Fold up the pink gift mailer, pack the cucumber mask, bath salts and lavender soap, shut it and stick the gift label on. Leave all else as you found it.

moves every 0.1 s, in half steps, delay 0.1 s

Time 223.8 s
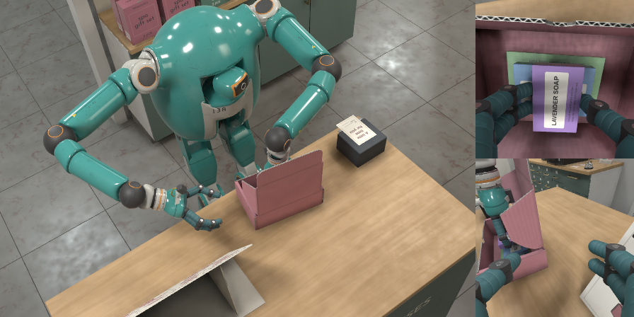C550 R460818470592539504503502400076t500452645i512546647m488546647e348790514 L505848505500600500592500539047t500534645i512470647m488470646e545786568

hold
hold
Lt500492498i500506498m500506499
L500498498t500497500i500502500m500502500
L500496498t500501500i500499500m500499500
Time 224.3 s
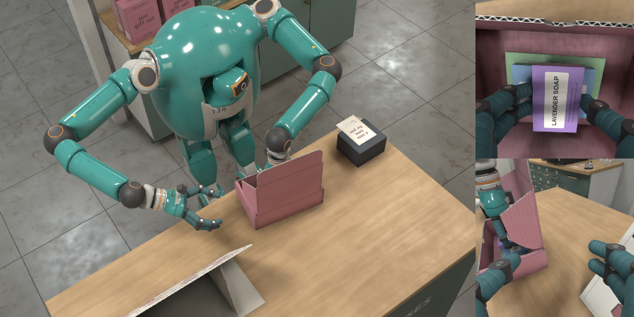C550 R460818470592539504503502400076t500452645i512546647m488546647e348790514 L505849505500600500592500539048t500535645i512470647m488470646e545786568

L500496500t500502500i500498500m500498500
Lt500503500i500497500m500497500
L500494500t500504500i500496500m500496500
L500472500t500506500i500491500m500491500
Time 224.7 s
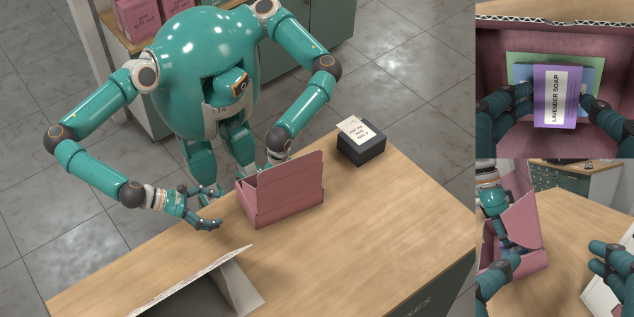C550 R460818470592539504503502400076t500452645i512546647m488546647e348790514 L505848505500600500592501539053t500537646i512467647m488467647e545786568

L501446504t500504500
L504422524501494504500
L509412545502486510500
L522426573502476518500e572470556
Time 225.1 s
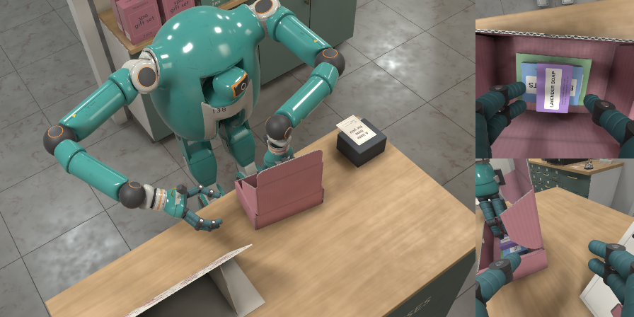C550 R460818470592539504503502400076t500452645i512546647m488546647e348790514 L505835508497600500591502542065t500542646i512459647m488460647e547781569

L536448592504468526500e590486580
L550466591508460533500e594506596
L558474576510452539500
L563484554510450541500
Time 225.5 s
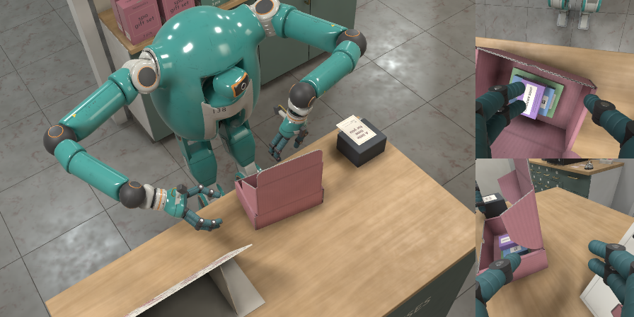C550 R460818470592539504503502400076t500452645i512546647m488546647e348790514 L514824526477597500575518564066t500542646i512459647m488459647e565777586

L568488539510450539500
L567494530510450539500
L568494526508452539500
L568494524508452539500
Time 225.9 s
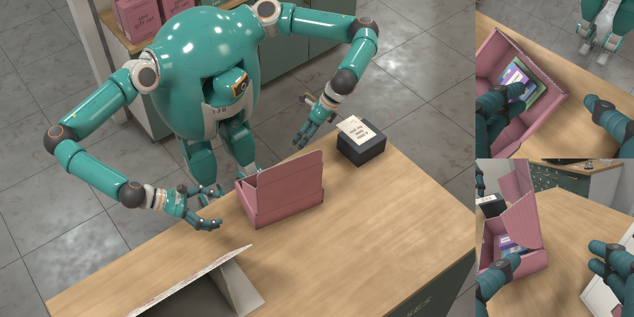C550 R460818470592539504503502400076t500452645i512546647m488546647e348790514 L526821534453588493543529586066t500542646i512459647m488459647e578783607

L566496518508450539500e521512583
L564496507508450539500
L562496493507450537500
L557498471507450537500
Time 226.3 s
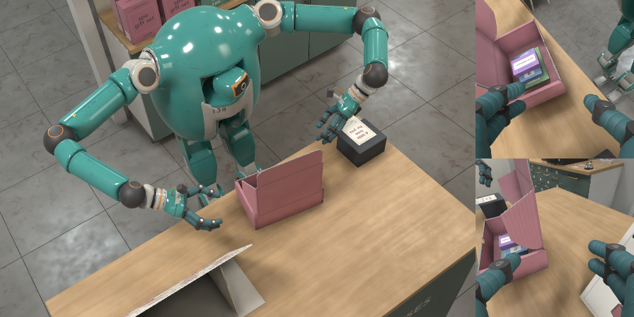C550 R460818470592539504503502400076t500452645i512546647m488546647e348790514 L542819537433570474493529595066t500542646i512459647m488459647e583787625

L554500451508450539500
L551502431508452539500
L548502420507452537500
L546502414507450537500e493524471
